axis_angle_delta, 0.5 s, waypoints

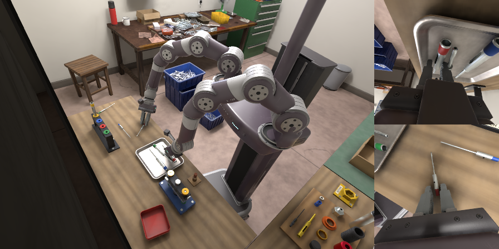R 450 -365 778, 36 47 -81, 80 -60 1, 20. L 371 -106 785, 14 -51 -85, 97 26 0, 21. Base. Camera 581 500 1625, -31 -64 -70, -93 36 9

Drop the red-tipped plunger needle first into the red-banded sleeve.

right position: 0.0 0.0 0.0; gripper: 0.0
left position: 0.0 0.0 -0.3; gripper: 0.0
base: 0.0 0.0 0.0
